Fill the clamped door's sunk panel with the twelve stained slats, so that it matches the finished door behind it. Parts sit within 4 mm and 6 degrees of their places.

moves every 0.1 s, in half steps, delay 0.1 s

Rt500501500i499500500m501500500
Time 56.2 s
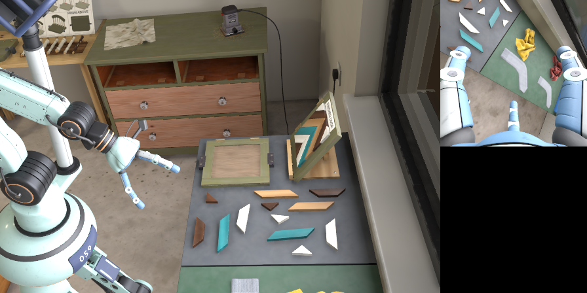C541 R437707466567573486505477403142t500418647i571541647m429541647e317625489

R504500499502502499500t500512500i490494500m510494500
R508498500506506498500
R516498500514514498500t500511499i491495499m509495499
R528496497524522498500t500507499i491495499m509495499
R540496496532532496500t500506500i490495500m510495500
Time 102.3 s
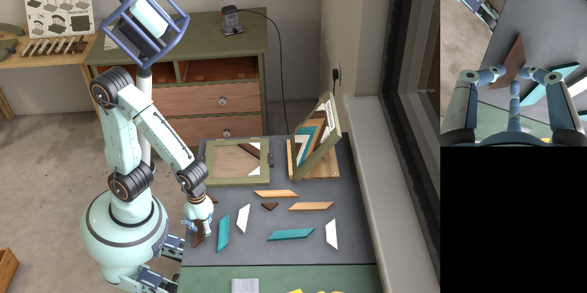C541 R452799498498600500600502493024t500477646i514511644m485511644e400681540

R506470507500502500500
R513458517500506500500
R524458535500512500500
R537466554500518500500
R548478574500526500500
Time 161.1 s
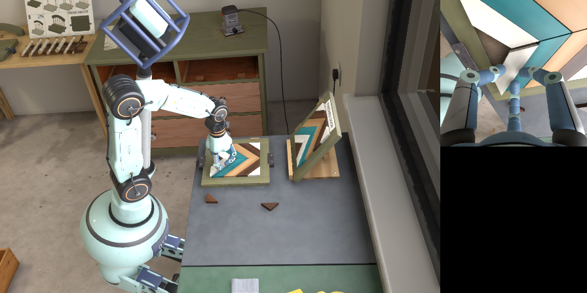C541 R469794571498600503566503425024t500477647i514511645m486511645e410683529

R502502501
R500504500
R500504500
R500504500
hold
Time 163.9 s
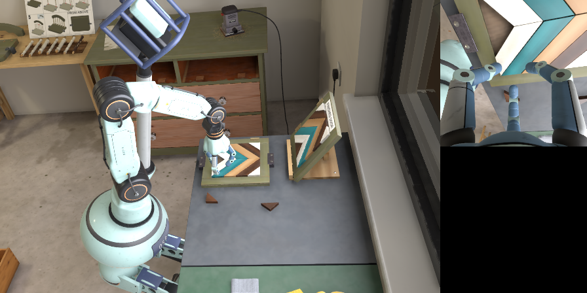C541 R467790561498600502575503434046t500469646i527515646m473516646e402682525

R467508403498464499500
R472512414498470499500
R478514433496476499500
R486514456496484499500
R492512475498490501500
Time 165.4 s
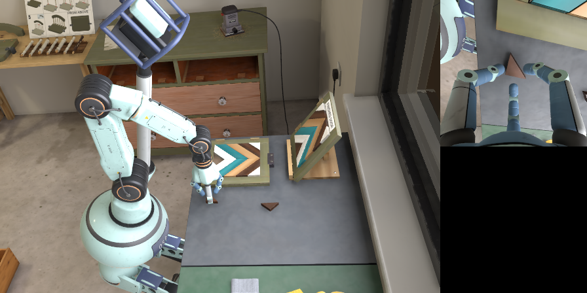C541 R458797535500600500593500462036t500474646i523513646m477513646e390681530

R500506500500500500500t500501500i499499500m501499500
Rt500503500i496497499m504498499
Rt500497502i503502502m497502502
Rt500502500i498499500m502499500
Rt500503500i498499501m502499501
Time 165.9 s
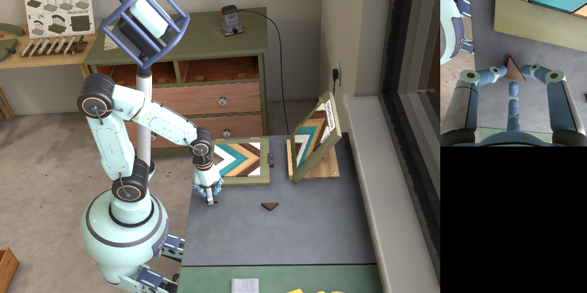C541 R458799535500600500593500462029t500477646i519511646m481511646e391681530

Rt500505500
Ri497498501m503498501
Rt500504500i496498500m503498500
Rt500504500i496498500m504498500
Rt500504500i495497500m504498500
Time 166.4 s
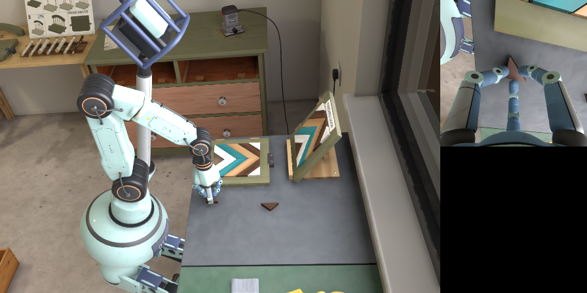C541 R458799535500600500593500462019t500483646i515509647m484509647e391681530

Rt500504500m504498500
Rt500504500i496497500m504497500
Rt500499500i495497500m501500500
Rt500501499i498499499m502499499
Rt500505498i494497497m507497497
Rt500508497i492495495m510495495
hold
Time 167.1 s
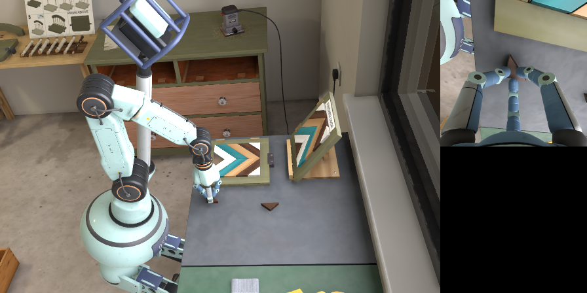C541 R458799535500600500593500462013t500486647i511507647m486508647e391681530

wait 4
R500496500
R499486502
R500470508
R503458520
R506458540500498500500
R507468558
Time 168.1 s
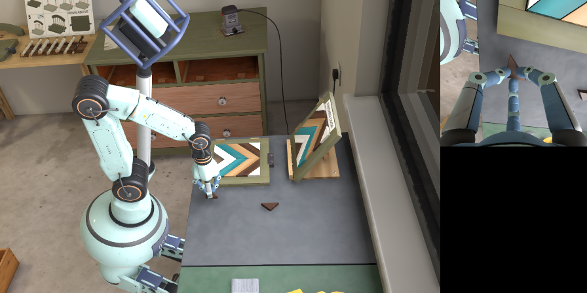C541 R458793537500600500593500462013t500486647i511507647m486508647e387681529

R509478580500498500500
R511488596500496500500
R511496605
R511502605
R510508603502496501500
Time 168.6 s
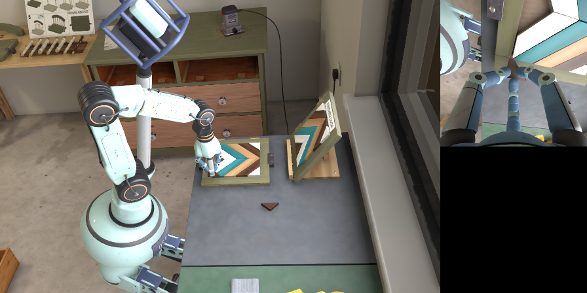C541 R461787559500600499594499465013t500486647i511507647m486508647e395682522

R511512596
R508512579502498499500
R506512556502498499500
R505512536
R503510518
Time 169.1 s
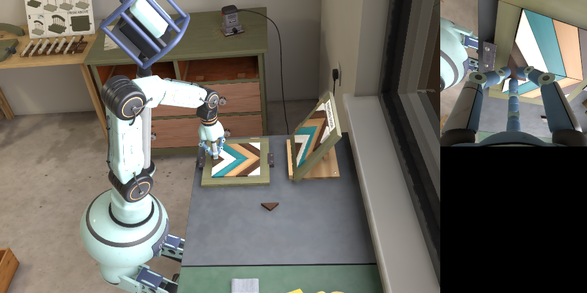C541 R463790582500600499595499467013t500486647i511507647m486508647e411683528

R500504506
hold
hold
hold
R500506500
R501512502
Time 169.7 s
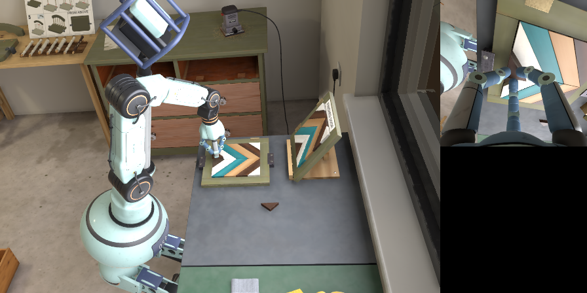C541 R464791584500600500595500467013t500486647i511507647m486508647e413683530

R502514501
R502512499499500498500
R502508499
R504504501
R504504501
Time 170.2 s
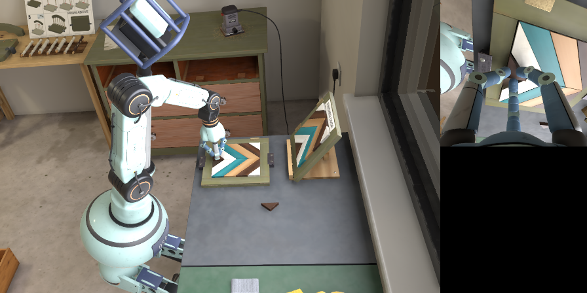C541 R464794584501600500595499467013t500486647i511507647m486508647e414684531

R502506499
R498506501
R498504501
hold
hold
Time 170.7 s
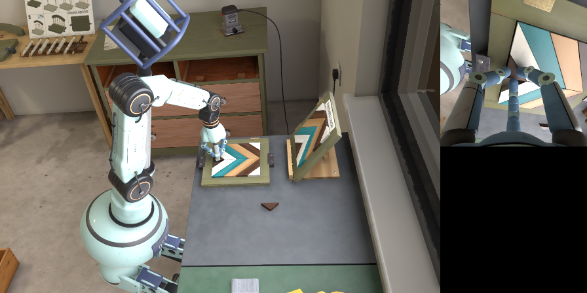C541 R464795585501600500595499467013t500486647i511507647m486508647e415684532

Rt500507497i492495495
Rt500503498i496498497m506497497
Rt500496499i503502498m499501498
Rt500491499i509505499m494504499
Rt500490500i509506500m492505500
Rt500494501m493504501
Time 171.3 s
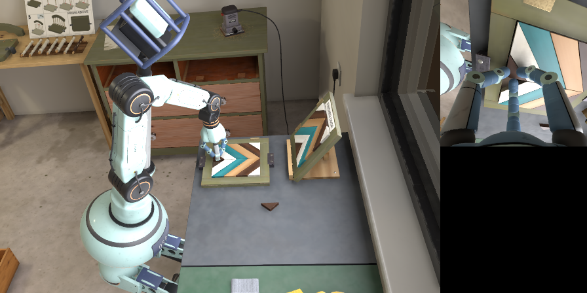C541 R464795585501600500595499467017t500482646i514508646m486508646e415684532

Ri503502501
Rm499500500
hold
R500498500
R500494500
R500490500
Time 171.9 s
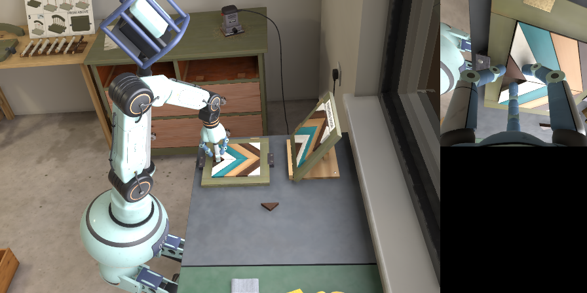C541 R464795585501600500595499467032t500476647i521512647m479512647e415684532

R500486500
R506484492500504500500
R514482482500510500500
R526484464500520500500
R538488449500530500500
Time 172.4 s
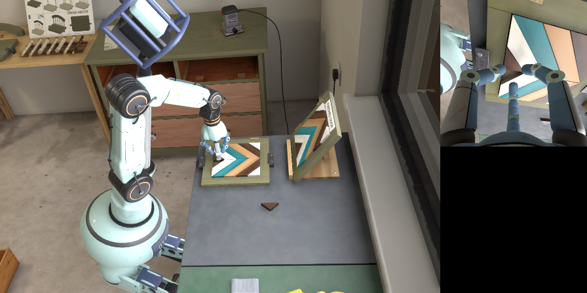C541 R466791582501600500593499462032t500476647i521512647m479512647e413683530

R552492431500542500500
R561496416500550500500
R566498411498552501500
R567500408498552501500
R569500408498554499500
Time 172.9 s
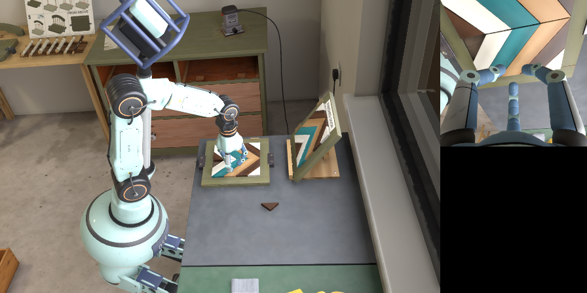C541 R482789561500600500569500428032t500476647i521512647m479512647e412683530

R567500408498554499500
R568502410498554499500
R568504410498552499500
R566508411498552501500
R564512413498550501500
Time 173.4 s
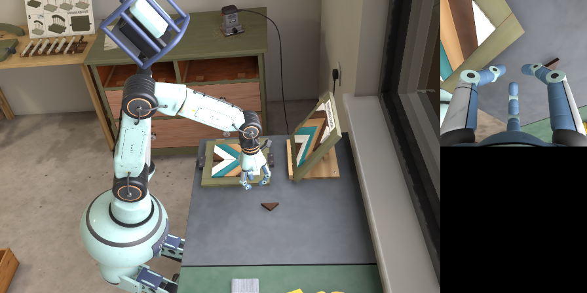C541 R499790536500600500526500403032t500476647i521512647m479512647e421686531

R550516431499540498500
R536516449498530499500
R523512469498518499500
R512508484498510499500
R505504495
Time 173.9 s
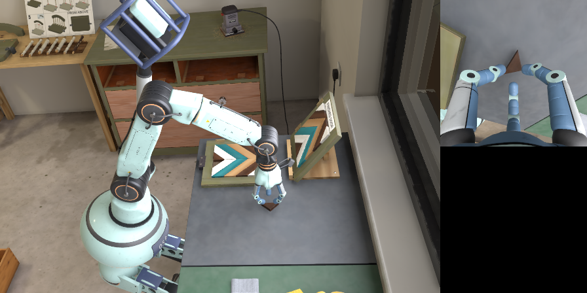C541 R510793521500600500497500400032t500476647i521512647m479512647e433691529

R502502499
hold
hold
R500508500502500499500
R502516499
R502520499
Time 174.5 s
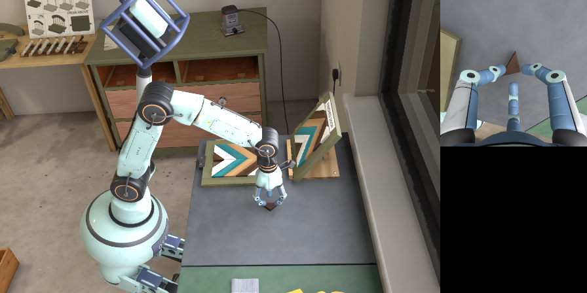C541 R510795520500600500496500400032t500476647i521512647m479512647e434691528

R502522499
R502518499
R502512499
R500506500
hold
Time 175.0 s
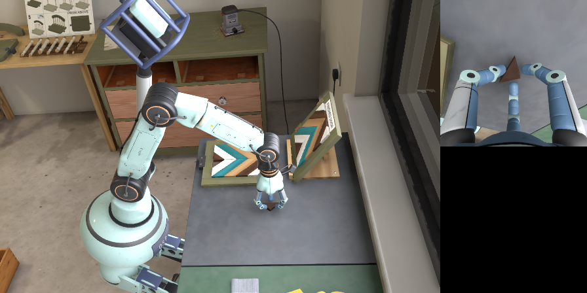C541 R511799520500600500496500400032t500476647i521512647m479512647e436692528

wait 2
Rt500506500i495497500m505498500
hold
Rt500506500m505498500
Rt500506500i495497500m505497500
Rt500506500i495497500m505497500
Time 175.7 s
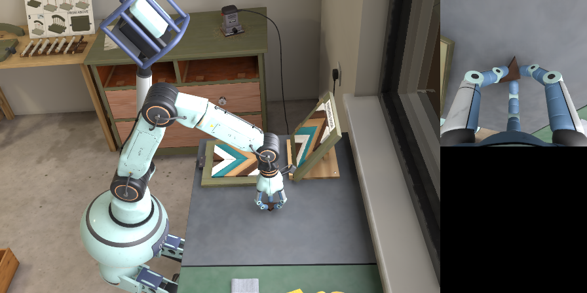C541 R511799520500600500496500400022t500482647i516510647m483510647e436692528

Rt500501500i495497500m500499500
Rt500502499i498499499m502498499
Rt500506498i494496497m507496497
Rt500509496i492495495m510494495
Rt500507497
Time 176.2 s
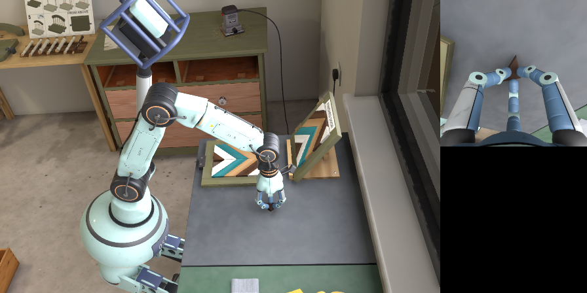C541 R511799520500600500496500400013t500488646i513507647m486508647e436692528

hold
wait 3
R500498500
R501492502
R499478502502496499500
R495462505502488499500
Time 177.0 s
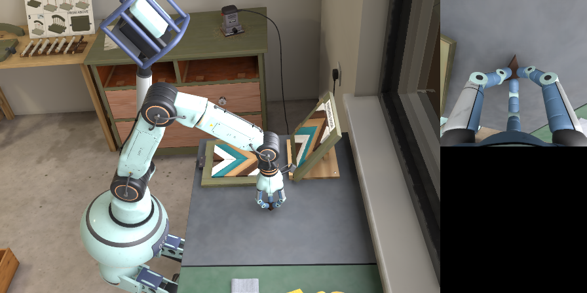C541 R511798521500600500496500400013t500487647i512508646m486509647e436692528

R489456513500474500500
R481462523500458500500
R473472532500440500500
R464482538501422502500
R460492546501412502500
